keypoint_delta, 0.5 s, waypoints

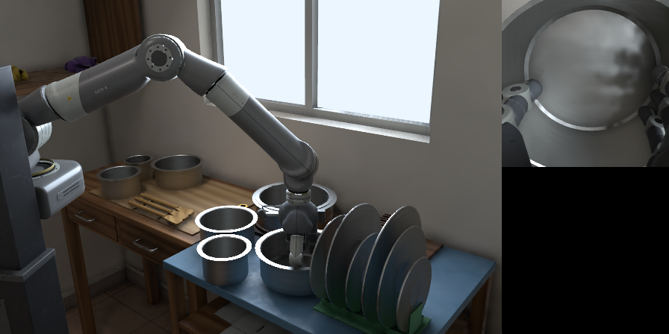R 98 677 1146, 0 100 -1, 18 1 98, 140, tips 0 -69 177, 30 87 174, 0 95 171, -30 88 175. Base. Camera 721, -1 34 94, 100 4 0

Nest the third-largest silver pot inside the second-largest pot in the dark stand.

R502402523498501490503498514t500469492i500515493m500515493r500516493
